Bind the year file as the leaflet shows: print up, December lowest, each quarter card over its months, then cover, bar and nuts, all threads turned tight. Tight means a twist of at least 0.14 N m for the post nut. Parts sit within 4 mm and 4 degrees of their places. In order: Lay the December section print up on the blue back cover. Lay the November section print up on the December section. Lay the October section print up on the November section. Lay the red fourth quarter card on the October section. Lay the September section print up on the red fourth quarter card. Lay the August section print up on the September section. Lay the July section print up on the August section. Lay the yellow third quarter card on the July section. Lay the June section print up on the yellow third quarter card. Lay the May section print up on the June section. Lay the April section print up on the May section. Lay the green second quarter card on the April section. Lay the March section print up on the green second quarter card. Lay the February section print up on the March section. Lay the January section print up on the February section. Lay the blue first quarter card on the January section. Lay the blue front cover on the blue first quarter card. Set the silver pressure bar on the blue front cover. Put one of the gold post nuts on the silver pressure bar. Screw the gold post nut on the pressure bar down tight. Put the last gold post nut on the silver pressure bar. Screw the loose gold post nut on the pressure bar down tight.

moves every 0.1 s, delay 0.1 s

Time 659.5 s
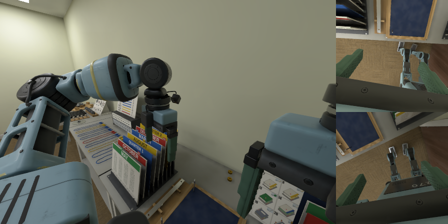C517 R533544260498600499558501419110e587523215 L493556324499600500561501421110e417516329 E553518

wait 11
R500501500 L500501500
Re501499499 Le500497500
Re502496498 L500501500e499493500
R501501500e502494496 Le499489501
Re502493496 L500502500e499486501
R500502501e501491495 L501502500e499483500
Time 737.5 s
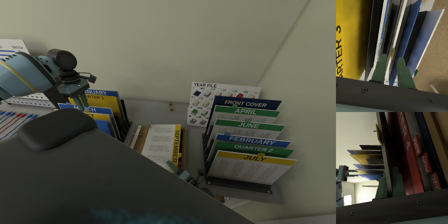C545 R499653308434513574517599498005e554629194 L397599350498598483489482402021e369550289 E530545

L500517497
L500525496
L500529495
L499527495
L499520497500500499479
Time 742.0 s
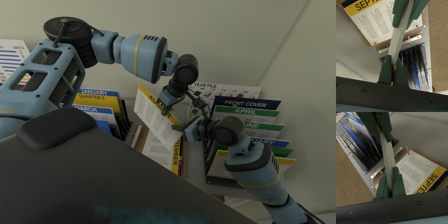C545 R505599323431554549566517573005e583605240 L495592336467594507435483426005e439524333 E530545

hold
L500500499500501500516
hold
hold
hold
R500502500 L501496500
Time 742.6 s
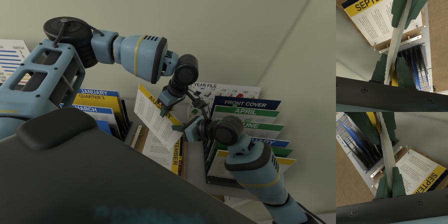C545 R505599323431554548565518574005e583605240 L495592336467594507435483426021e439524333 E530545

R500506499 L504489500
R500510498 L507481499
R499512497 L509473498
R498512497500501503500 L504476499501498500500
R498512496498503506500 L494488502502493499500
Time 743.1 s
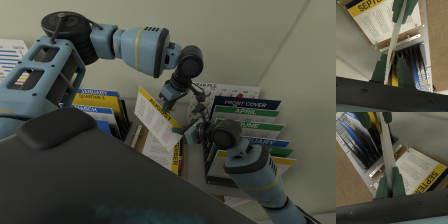C545 R505604323431554548566518573005e582607237 L498582335467594507435483426021e440519332 E530545

R498511495495504510500 L484502505503489499500e485499499
R498510494492506515500 L478511507503488499500e480502499
R498511493491508519500 L476515508503488499500
R498512492490509520500 L476515508504487498500
R498513491489509521500 L476516507504487499500
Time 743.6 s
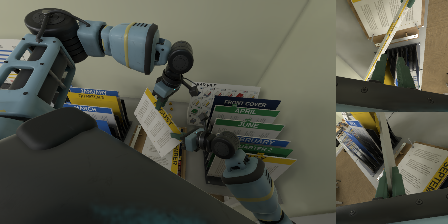C545 R504611319424542550565544562005e578616226 L488585338468595506451489414021e429521331 E530545

R498512492489509521500 L476516507503487499500
R498512493489509521500e480517472 L477517507503487499500
R498512493490509521500e479515472 L478518507503488499500
R498512492490509521500 L482521505503489499500
R499512492489509521500 L487526503503490499500
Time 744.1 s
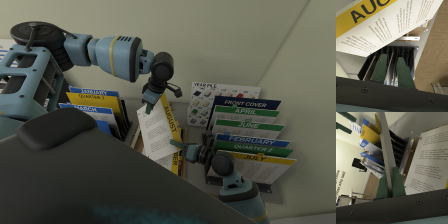C545 R504618315421523557550578538005e568624211 L475595342469595504473495404021e418527330 E530545

R499512493489509521500 L492530500502492499500
R499512494490509521500 L497531498502494499500e501510502
R499514493490509520500 L501531497502496499500
R499518492489509520500 L503531496501497499500
R498524493491508518500 L503529496500497499500
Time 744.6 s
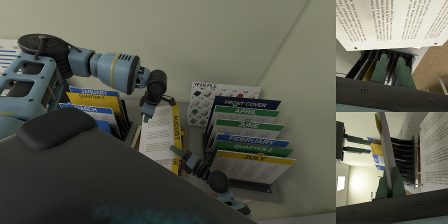C545 R503626312426507567520597512005e557628198 L473612342469595504485499401021e419534332 E530545

R495529493494506515500 L502523497501497500500
R495530494496504510500e486501491 L502514498501498500500
R496523496497502506500e495501497 L501506499
R498513498499501503500
R499505499e501500501
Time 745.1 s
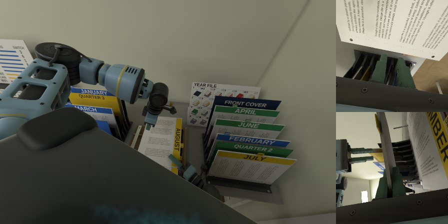C545 R501639309432500573500600500005e551629193 L473620340469595504488500401021e421538333 E530545

Re502500501
hold
R500499500
hold
hold
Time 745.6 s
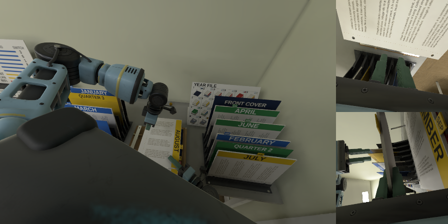C545 R501640309432500574500600500005e552629193 L473620340469595504488500401021e421537333 E530545

R500500501
R501502501
R501504501
R501505500e502500502
R500506500
R500507500 L501500499
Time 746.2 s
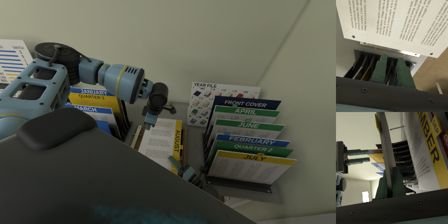C545 R502643309432500574500600500005e552629194 L473620340469595504488500401021e421537333 E530545

R499508500501500500500 L507499497499500499500
R500509500500500498500e503500502 L514496493498500497500e509496502
R500511500500500496500e506500502 L527493487497500495500
R501513499500499495500 L538489482497499494500
R500513500500500494500 L544488479496499493500
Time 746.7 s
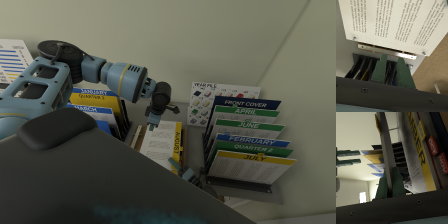C545 R501648309432503574504600500005e553629195 L482618336474597501488498401021e427536334 E530545

R499511500500500493500e497500501 L547487478495499492500
R499507500501500495500 L547487478495499492500
R499504500501500497500 L548487477495499492500e530497502
L548487477495500492500e531497501
L548486478495500492500e530498500
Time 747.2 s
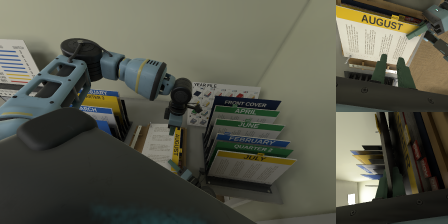C545 R501653309433510573514599499005e553629195 L508611325488599493490491401021e444535336 E530545

L547487478495499492500e530500498
L548487478495499491500e530500497
L549487478496499492500
L549490479496499493500
L550492483497500494500
